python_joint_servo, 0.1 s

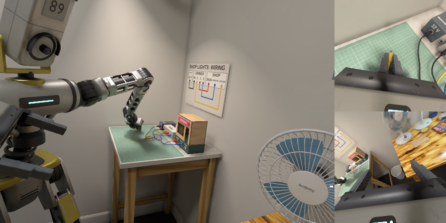R joints 28 36 5 144 -102 87 27, 370 -135 1090, 55 72 -43, 64 -69 -32, 110. L joints 128 59 108 105 -22 -40 55, -8 728 837, -7 73 -68, 99 10 0, 11. Torso joints 374. Base. Camera 704 -347 1256, -41 88 -21, 89 44 9
right.servo_j([0.490, 0.635, 0.094, 2.510, -1.782, 1.527, 0.476])
right.gripper.move(0.110)
left.servo_j([2.226, 1.031, 1.878, 1.838, -0.375, -0.705, 0.956])
left.gripper.move(0.011)
torso.move(0.374)
base.move(0.000, 0.000, 0.000)

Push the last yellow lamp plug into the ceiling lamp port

left.servo_j([2.230, 1.024, 1.872, 1.842, -0.379, -0.703, 0.961])
left.gripper.move(0.000)
